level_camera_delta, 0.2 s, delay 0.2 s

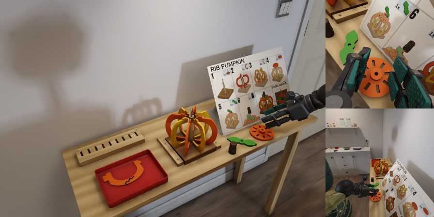R 414 641 824, -68 66 32, 44 1 90, 43. Camera 730, -2 58 82, 100 3 0

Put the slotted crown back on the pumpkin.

R501507504500501499500
